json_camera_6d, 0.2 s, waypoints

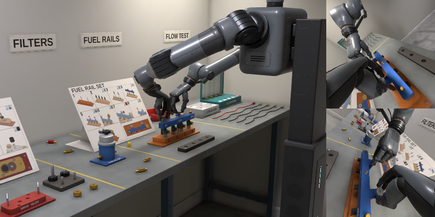R 77 9 1945, -1 98 22, -94 7 -34, 21, tips 10 27 123, 25 63 124, 6 66 125, -14 43 56. L -4 32 1843, 0 98 22, -69 15 -71, 6, tips 19 -31 123, 25 -68 125, 6 -39 114, -14 -42 57. Base. Camera 544, 0 -98 -21
{"right": {"position": [0.077, 0.009, 1.945], "rotation": [0.343, 0.206, -0.917, -0.939, 0.068, -0.336], "gripper": 0.021, "thumb": [0.010, 0.027, 0.123], "index": [0.025, 0.063, 0.124], "middle": [0.006, 0.066, 0.125], "ring": [-0.014, 0.043, 0.056]}, "left": {"position": [-0.004, 0.032, 1.843], "rotation": [0.726, 0.151, -0.671, -0.687, 0.154, -0.710], "gripper": 0.006, "thumb": [0.019, -0.031, 0.123], "index": [0.025, -0.068, 0.125], "middle": [0.006, -0.039, 0.114], "ring": [-0.014, -0.042, 0.057]}, "base": [0.000, 0.000, 0.000]}

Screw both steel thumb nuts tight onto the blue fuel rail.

{"right": {"position": [0.077, 0.009, 1.947], "rotation": [0.338, 0.204, -0.919, -0.941, 0.074, -0.330], "gripper": 0.031, "thumb": [0.013, 0.021, 0.123], "index": [0.026, 0.070, 0.124], "middle": [0.006, 0.070, 0.125], "ring": [-0.014, 0.042, 0.060]}, "left": {"position": [-0.004, 0.031, 1.845], "rotation": [0.725, 0.154, -0.671, -0.688, 0.155, -0.708], "gripper": 0.018, "thumb": [0.018, -0.026, 0.122], "index": [0.026, -0.075, 0.125], "middle": [0.006, -0.056, 0.119], "ring": [-0.014, -0.041, 0.060]}, "base": [0.000, 0.000, 0.000]}
